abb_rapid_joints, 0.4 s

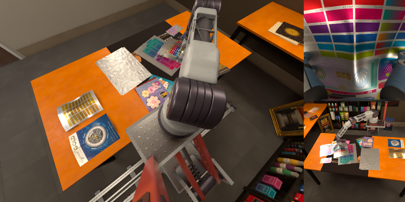R joints 51 83 47 0 49 16, 677 -574 2, 0 0 -100, 38 -92 0, 126, tips 19 -100 127, 18 102 129, -18 100 130, -18 -101 129. Torso joints 527. Base. Camera 190 156 725, 32 -23 -92, -59 -81 0
MoveAbsJ [51.0,83.4,47.0,0.2,49.3,16.4], vmax, fine, tool0;
g_MoveTo 126.1;
Set_thumb [18.5,-100.4,127.3];
Set_index [18.4,102.4,128.7];
Set_middle [-18.4,100.4,129.9];
Set_ring [-18.4,-101.0,129.4];
Set_torso [527.4];
Set_base [0.0,0.0,0.0];

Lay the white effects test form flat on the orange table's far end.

MoveAbsJ [51.0,83.8,46.6,0.2,49.2,16.4], vmax, fine, tool0;
Set_thumb [18.5,-101.5,126.6];
Set_index [18.4,102.6,128.6];
Set_middle [-18.4,101.9,128.5];
Set_ring [-18.4,-102.0,128.6];
Set_base [0.0,0.1,0.0];
